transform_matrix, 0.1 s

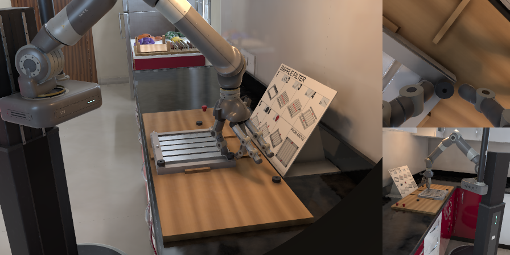R 636 205 72, 3 -1 -100, 97 -25 4, 31, tips 0 -28 176, 30 125 157, 0 26 178, -30 125 156. Base. Camera 1110 -828 586, -48 80 -36, 86 50 -3
matrix: 0.252 0.967 0.034 0.636 0.968 -0.252 -0.015 0.205 -0.006 0.037 -0.999 0.072; gripper: 0.031; thumb: 0.000 -0.028 0.176; index: 0.030 0.125 0.157; middle: 0.000 0.026 0.178; ring: -0.030 0.125 0.156
base: 0.000 0.000 0.000

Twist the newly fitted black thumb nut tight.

matrix: -0.228 0.973 0.033 0.635 0.974 0.228 0.003 0.205 -0.005 0.033 -0.999 0.072
